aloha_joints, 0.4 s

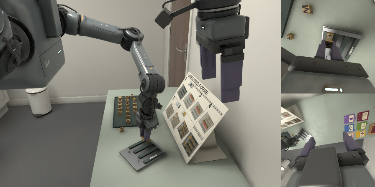R joints -26 141 33 97 -70 37 135, 512 -358 532, 15 -1 -99, -1 -100 1, 94. L joints 74 14 -112 86 -71 -12 16, 400 86 65, -7 12 -99, 53 -84 -14, 21. Torso joints 700. Base. Camera 348 -714 697, 4 89 -45, 100 -6 -2
[1.288, 0.240, -1.948, 1.506, -1.246, -0.212, 0.283, 0.22, -0.453, 2.469, 0.568, 1.701, -1.217, 0.652, 2.348, 1.00, 0.700, 0.000, 0.000, 0.000]

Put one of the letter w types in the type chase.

[1.284, 0.239, -1.950, 1.501, -1.243, -0.213, 0.279, 0.13, -0.453, 2.469, 0.568, 1.701, -1.217, 0.652, 2.348, 1.00, 0.700, 0.000, 0.000, 0.000]
